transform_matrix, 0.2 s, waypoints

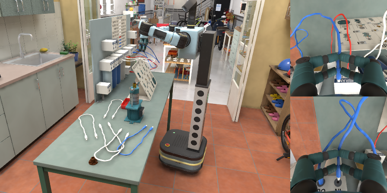R 572 -218 232, 5 1 -100, -18 98 0, 0, tips 19 -6 108, 19 7 107, -19 10 107, -19 -11 107. L 452 32 342, 0 0 -100, -14 99 0, 0, tips 18 7 107, 19 -7 107, -19 -11 107, -19 11 107. Base. Camera -305 1881 722, 34 -85 -40, -92 -38 3
right matrix: -0.983 -0.177 0.047 0.572 -0.177 0.984 0.008 -0.218 -0.047 -0.001 -0.999 0.232; gripper: 0.000; thumb: 0.019 -0.006 0.108; index: 0.019 0.007 0.107; middle: -0.019 0.010 0.107; ring: -0.019 -0.011 0.107
left matrix: -0.991 -0.137 0.002 0.452 -0.137 0.991 0.004 0.032 -0.003 0.004 -1.000 0.342; gripper: 0.000; thumb: 0.018 0.007 0.107; index: 0.019 -0.007 0.107; middle: -0.019 -0.011 0.107; ring: -0.019 0.011 0.107
base: 0.000 0.000 0.000

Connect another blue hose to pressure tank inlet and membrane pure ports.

right matrix: -0.984 -0.177 0.037 0.577 -0.177 0.984 0.006 -0.219 -0.038 0.000 -0.999 0.232; thumb: 0.019 0.005 0.098; index: 0.019 -0.010 0.090; middle: -0.019 -0.007 0.092; ring: -0.019 0.007 0.091
left matrix: -0.991 -0.136 0.002 0.452 -0.136 0.991 0.004 0.032 -0.002 0.004 -1.000 0.342; thumb: 0.018 -0.005 0.097; index: 0.019 0.010 0.091; middle: -0.019 0.007 0.091; ring: -0.019 -0.007 0.091
